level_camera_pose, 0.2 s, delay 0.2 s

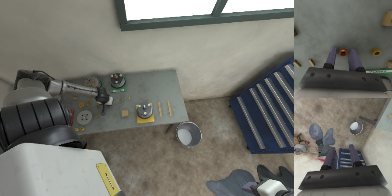R 329 470 -108, 0 100 1, -44 0 90, 35. L -289 878 350, 0 100 0, -99 0 15, 35. Base. Head 54 65. Camera 899, 0 91 42, 100 0 0
R582618223500600501456500590035 L428719338500600500401500515035 B500500500 E500500

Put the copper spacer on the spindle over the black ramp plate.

L428721338500600500401500515020
